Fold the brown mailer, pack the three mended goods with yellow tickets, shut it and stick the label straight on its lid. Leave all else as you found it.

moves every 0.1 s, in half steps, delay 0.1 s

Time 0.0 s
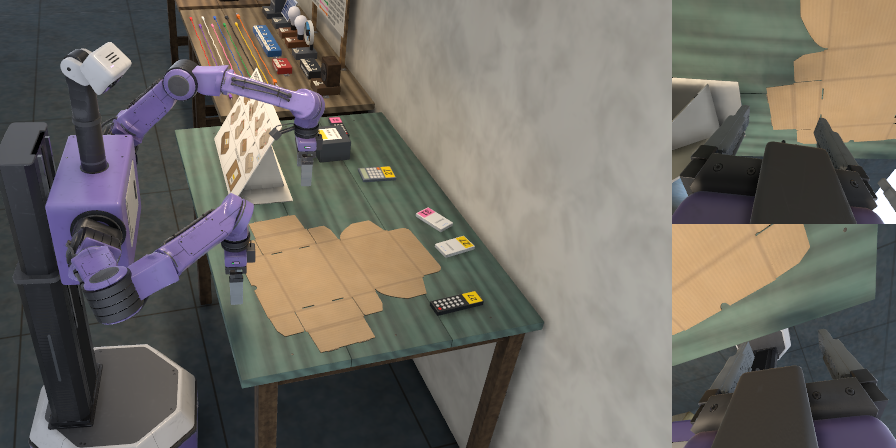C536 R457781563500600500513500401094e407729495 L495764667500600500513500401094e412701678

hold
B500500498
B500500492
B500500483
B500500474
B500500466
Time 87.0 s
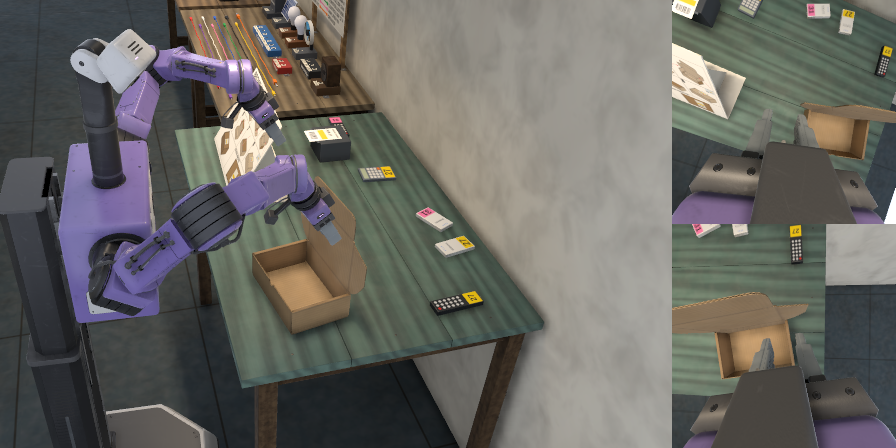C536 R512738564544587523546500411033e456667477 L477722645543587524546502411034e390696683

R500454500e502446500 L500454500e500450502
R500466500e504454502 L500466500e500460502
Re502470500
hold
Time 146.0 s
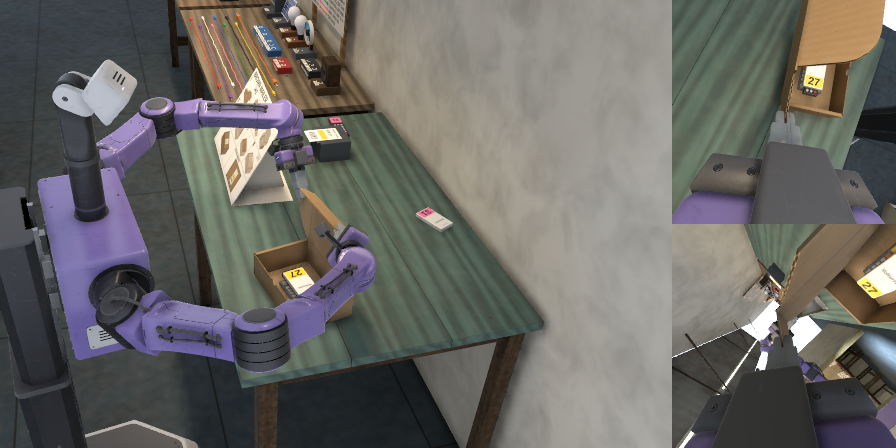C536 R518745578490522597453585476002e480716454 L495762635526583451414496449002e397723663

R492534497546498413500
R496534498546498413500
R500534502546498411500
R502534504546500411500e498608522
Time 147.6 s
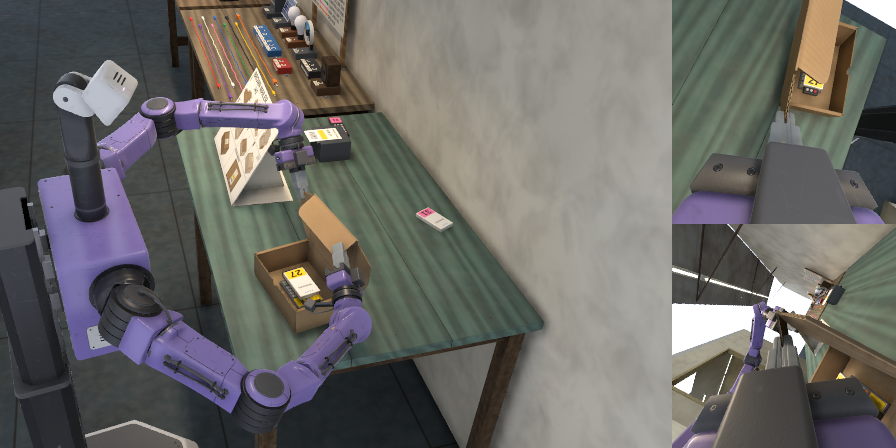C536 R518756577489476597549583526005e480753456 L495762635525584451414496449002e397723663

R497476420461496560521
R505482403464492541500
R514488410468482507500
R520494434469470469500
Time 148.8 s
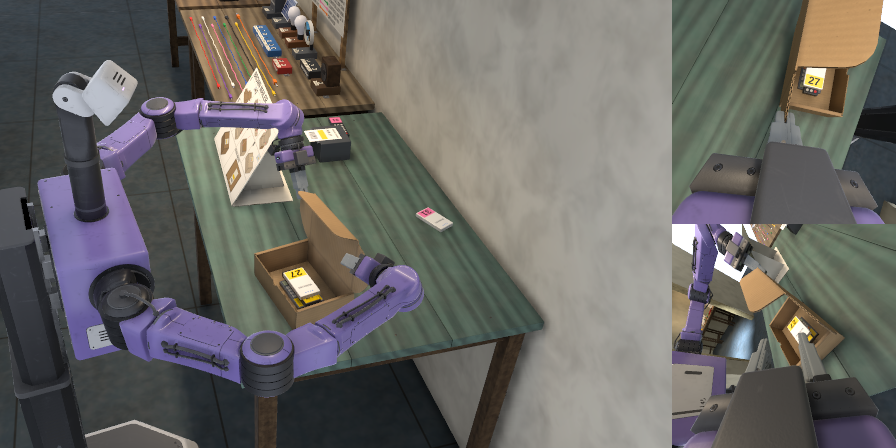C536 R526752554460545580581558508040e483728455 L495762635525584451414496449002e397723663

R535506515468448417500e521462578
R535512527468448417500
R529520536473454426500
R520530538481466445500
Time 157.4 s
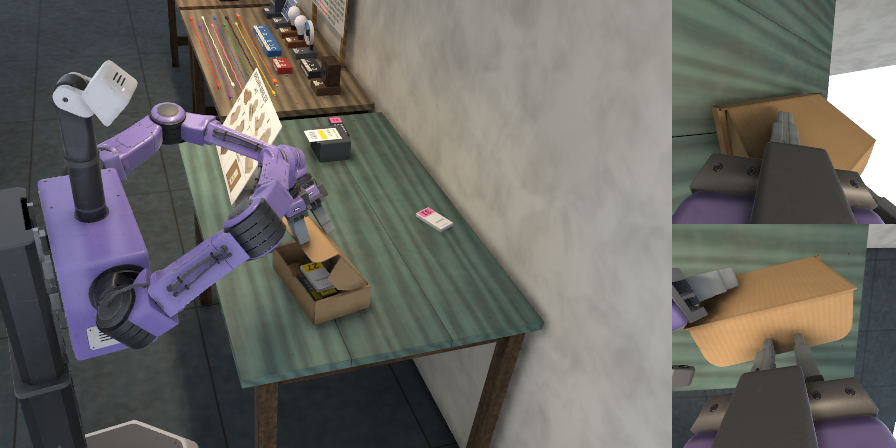C536 R495760588530595505542492410030e473691503 L514776616556572460513444418000e403725660

R474564484503494492500e511508487 L477510492500496500500
R475584486507494487500 L475512490
R485578493511496485500 L481512490
R498570504511498483500 L489512493
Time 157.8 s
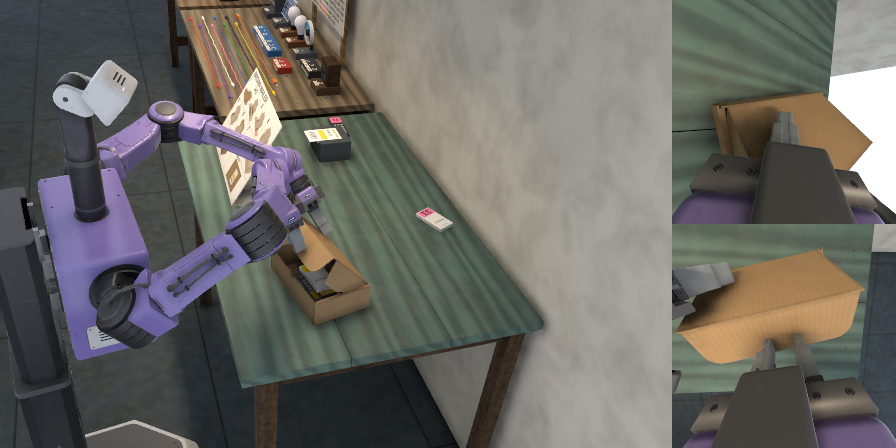C536 R492767587533594507544492411030e475692502 L512777615557572460515444419000e401724661

R505562512511500483500 L491514495
R505554514507500485500e502514524 L493514495
R503546514505500490500 L494516497
R501540508 L491520495500500502500
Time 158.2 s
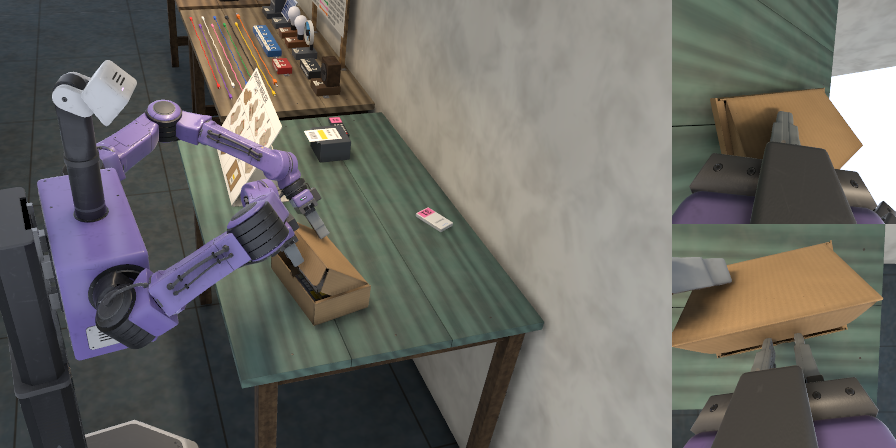C536 R492777588541590513544493410030e475693505 L510778614558572461515444419000e400724662

R496534504 L491524495
R490532497 L491526495
R485530493 L491526495
R485518493 L493528495e498514502
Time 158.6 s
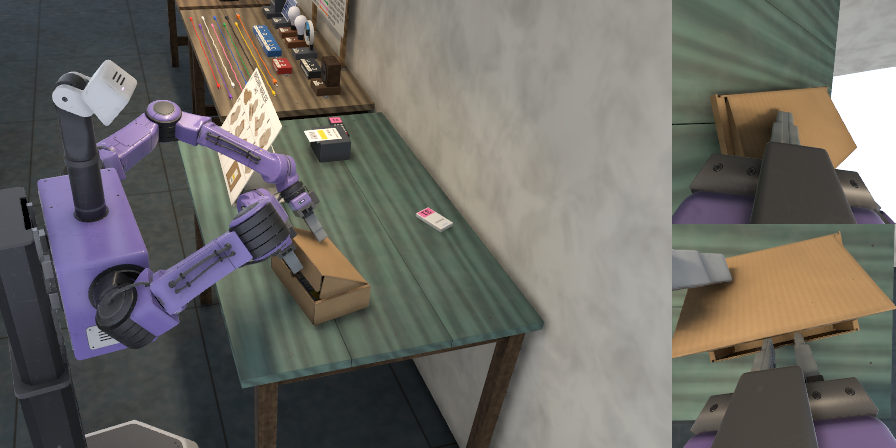C536 R492783589544589514544492410030e475695507 L509780613558572461515444419000e400725662

R489500491 L496528496
R492480473 L498528498
R496466452e499474448 L498530498
R498458436e500470430 L500530498
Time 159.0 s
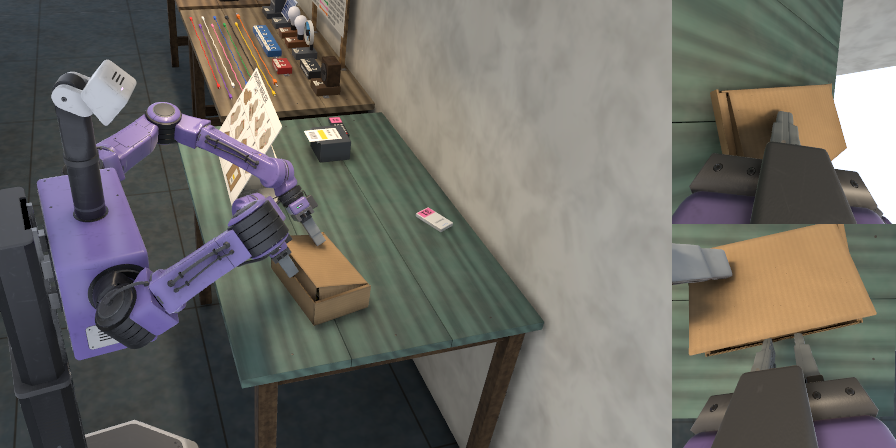C536 R489785587544589514544492411030e475694507 L508783613558572461515444419000e400726662

R496458432e497472426 L502528500
R497468450 L502524500
R497482470 L502520500
L502516500
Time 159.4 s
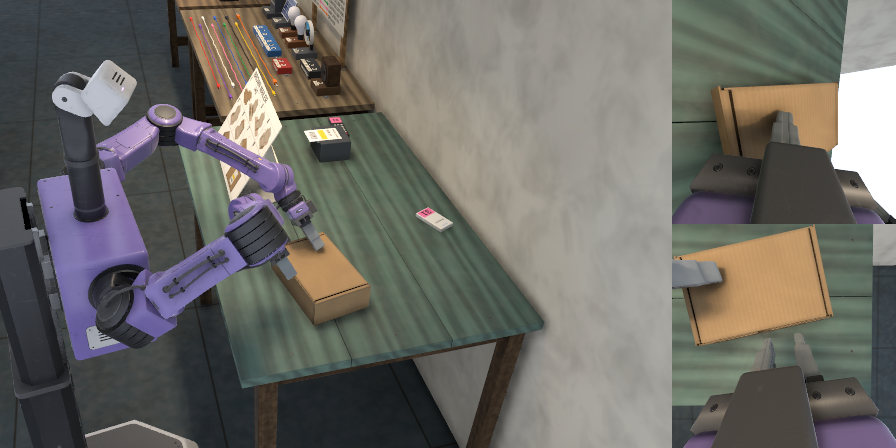C536 R488778577544589514544493410030e475690496 L508787613557572461515444419000e400728662

hold
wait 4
R504502502
hold
hold
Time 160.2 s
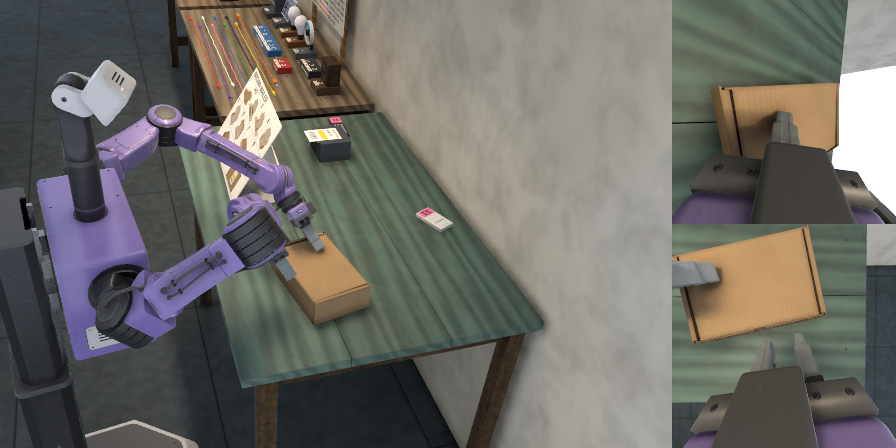C536 R488777575544589514544492410030e474689495 L508788613558572461515443419000e400728662

hold
R533496467494496499540 L502484500
R564492432488490497540e513510426 L500456500
R590488402484486497536e517518394 L490416503
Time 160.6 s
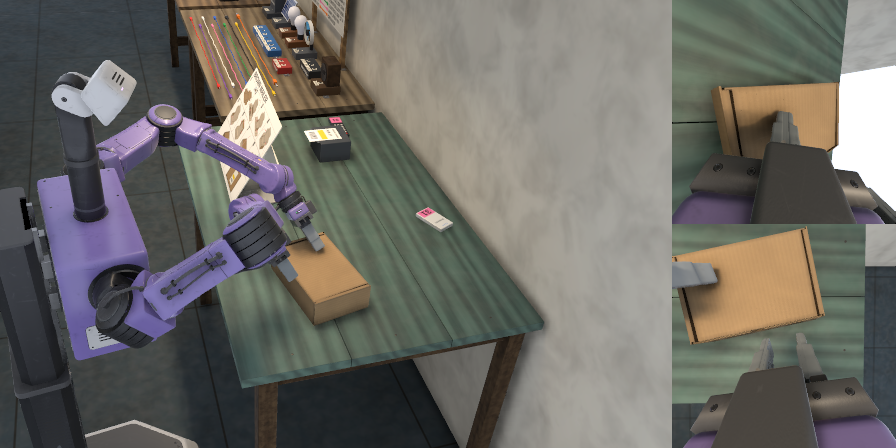C536 R490777574544589513545491411051e474689494 L508787613557572461515444419000e400728662

R594486387482484498500e514524386 L476384502
R596484385482484498500e506526389 L452370504
R596484387482484498500e500528394 L430372508
R596486389482484498500e495530400 L419376513500500500500
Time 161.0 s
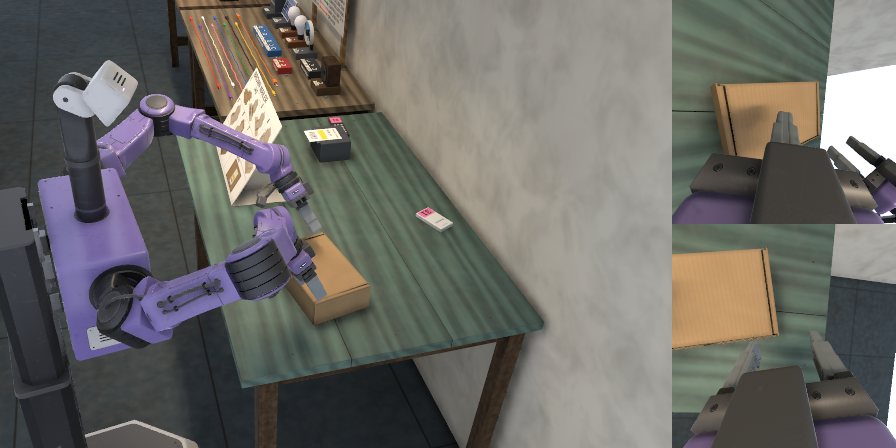C536 R505775556544589509552482416071e477692477 L504770613557572461515444419000e396721664

R598486389482484496500e492534406 L413378514
R598486387480484496500e488536415 L413378510
R600486385480484496500e485538421 L411378510
R600486387480484496500e484536429 L411380510
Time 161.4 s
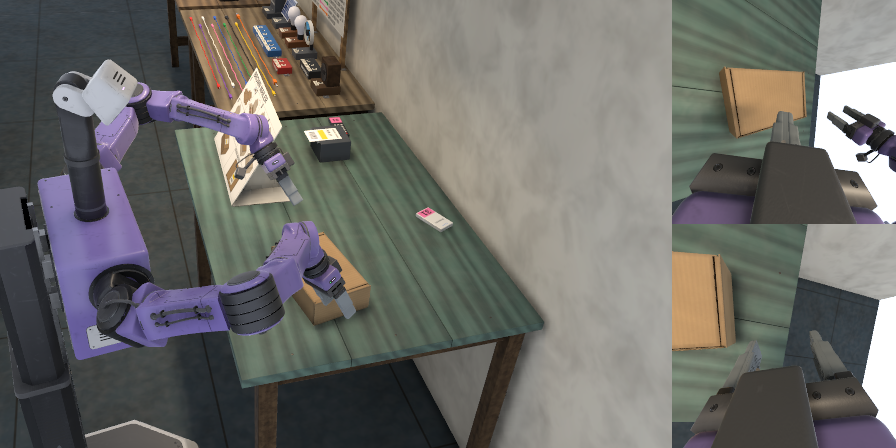C536 R521773539545589504559473424071e476698461 L490750615558572461515444419000e382715667

R600486387482486498500e484536437 L411380512
R598486389482486498500e485534445 L411380512
R598486387482486498500e488536453 L417384512
R598486387480484496500 L438416508
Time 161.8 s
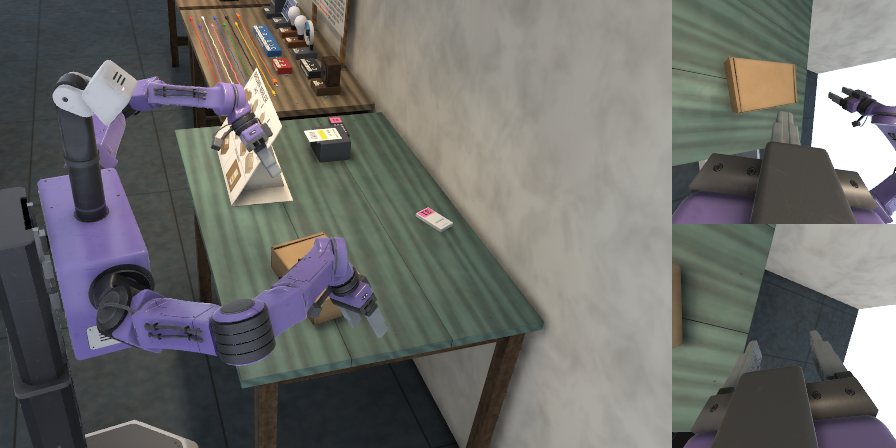C536 R537771521546589499565466432071e473704450 L476731617558572461515444419000e370713668

R593486393482484496500 L464452505
R569490421486488497500
hold
hold
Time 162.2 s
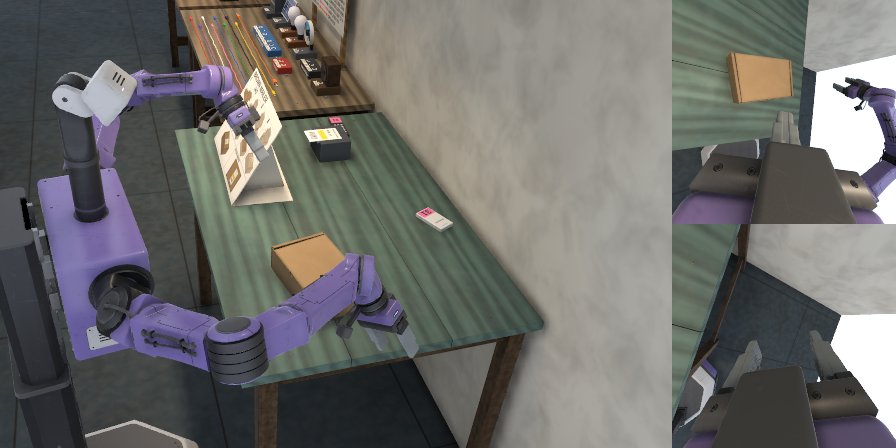C536 R550769505547588495570459441071e471708444 L470723618557572461515444419000e365712668

hold
hold
hold
hold
hold
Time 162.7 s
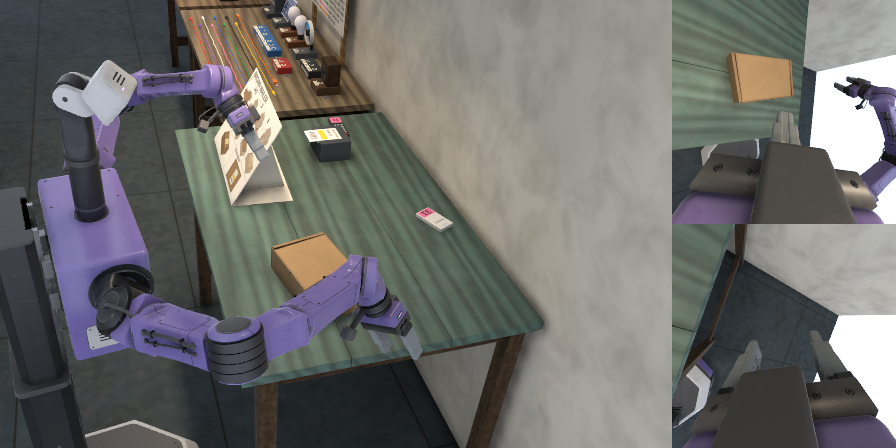C536 R551769504548588494570458442071e471709444 L470723618557572461515444419000e365712668

R498498500
hold
hold
hold
hold
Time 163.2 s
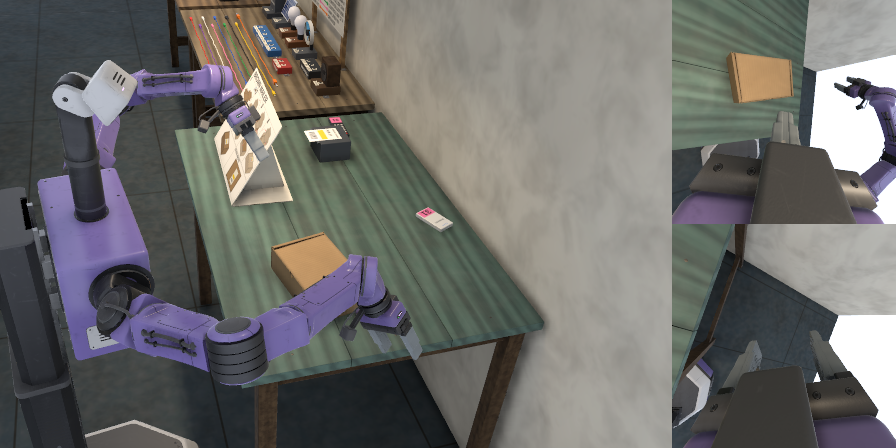C536 R551768504548588494570458442071e471708444 L470723618557572461515444419000e365712668

B500500503
B501500512
B502500526
R500500504 B504500541
R501500506 L498500504 B504500553
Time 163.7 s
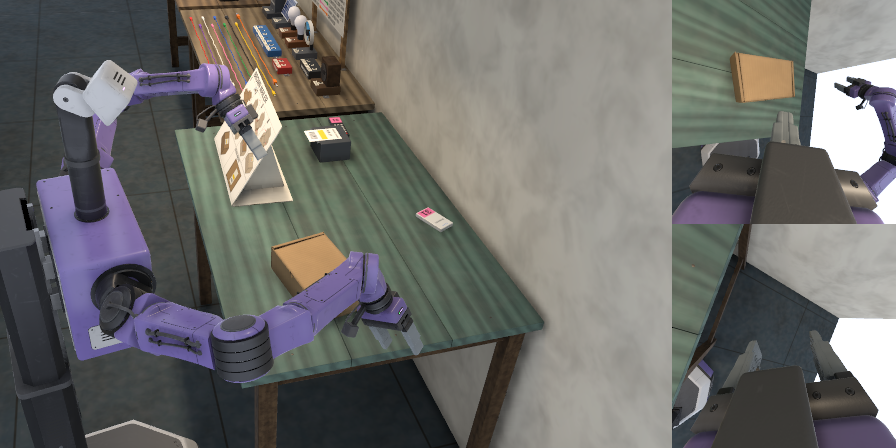C536 R552768509548588496572458444071e474709447 L468723621558572463518444419000e361712667

B505500564
R498500504 B506500572
R498498502 L496498500 B507500578
B507500580
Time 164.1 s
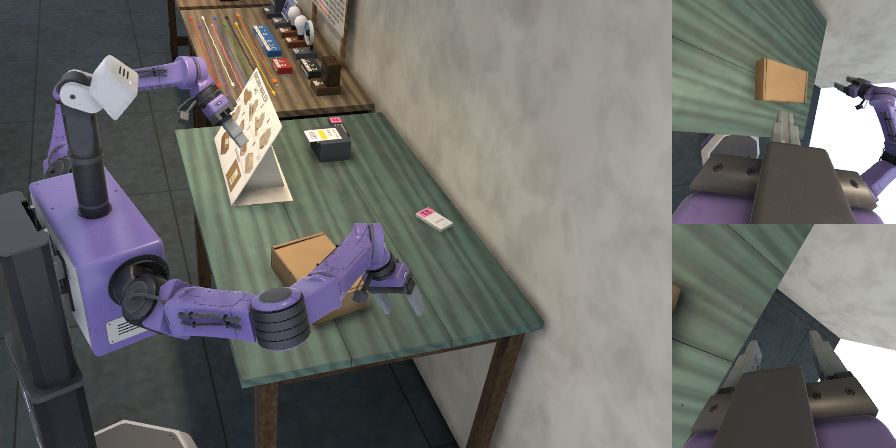C536 R556768541548588504580458457071e490708466 L453723637564572473531444423000e340712664

B506501581
B506501579
B506500574
B506500566
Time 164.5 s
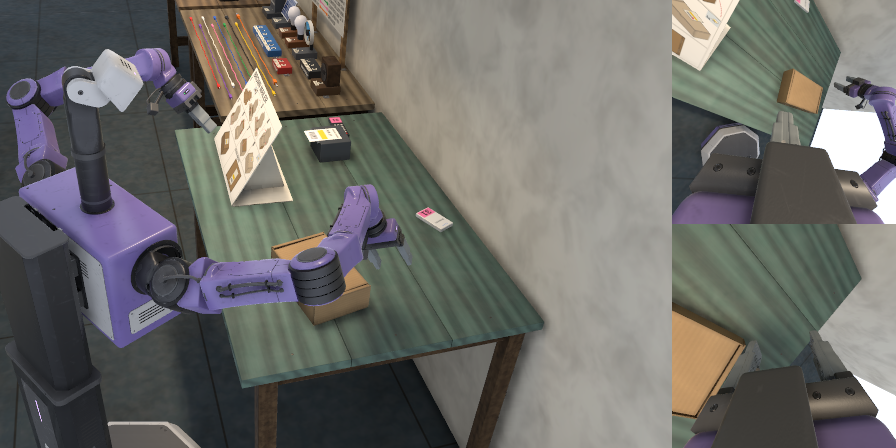C536 R552769583546588514588458476071e504708495 L431723653568572488548444432000e314712654

B505500557
B504500546
R500500498 L502500498 B503500532
R500500496 B502500518
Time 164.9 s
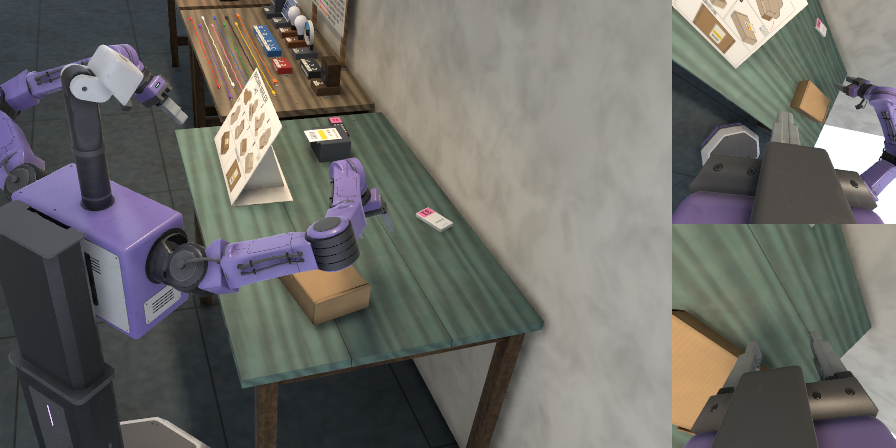C536 R543768613543588521590458491071e511708518 L412723662569572500558444441000e297712643

R502500496 L504500498 B503500508
R503500494 B511500508
L504500500 B524500517
R502504504500500500500 B538501528
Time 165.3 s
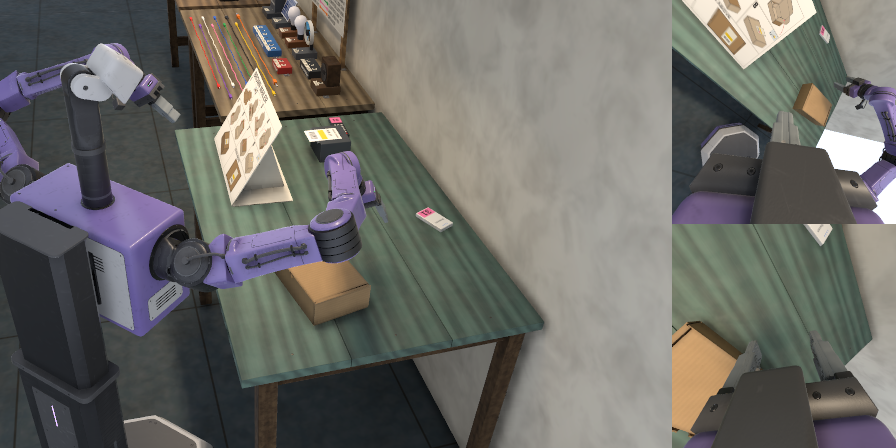C536 R541768620542588523591458494071e512708525 L408723663569572503560444443000e294712642

R501506512 B549502537
B558502544
L498502504 B564503547
B568503550
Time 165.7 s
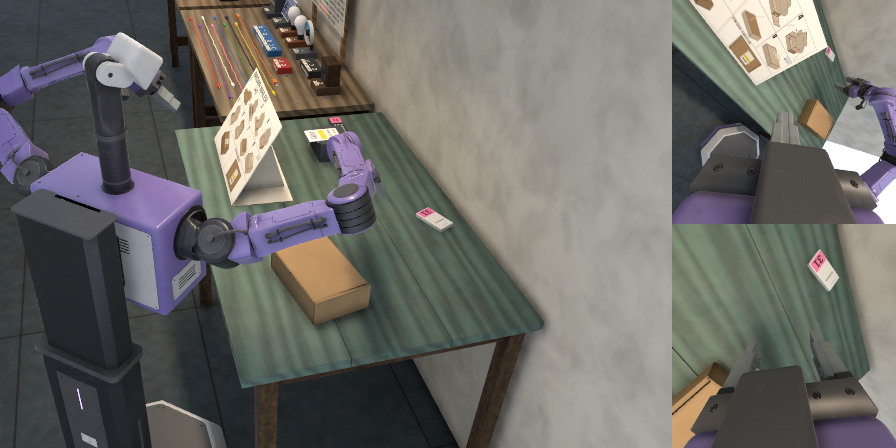C536 R541768651540588527591458503071e522708553 L405723682569572509566444449000e293712649

R498500502 B568503551
L496500502 B566503548
B561503546
B554502539
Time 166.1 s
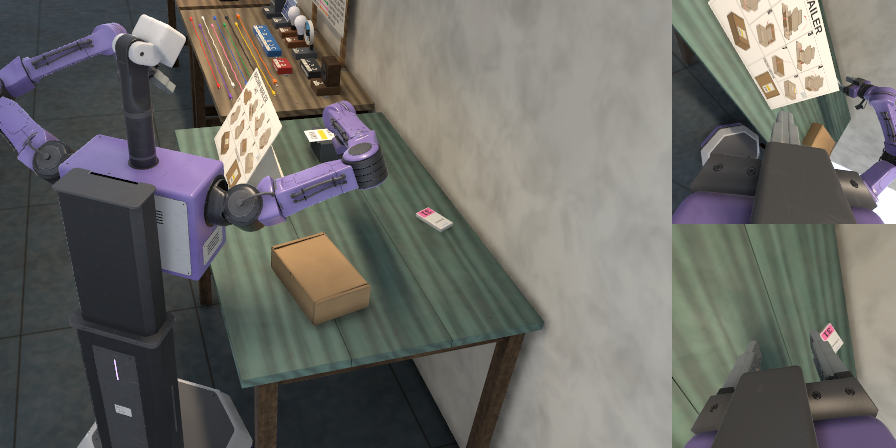C536 R536769698535588532589458516071e530708598 L397723709567572518572444459000e291712660

R499496494 B544502531
L501498494 B532501522
B518501513
R503496492
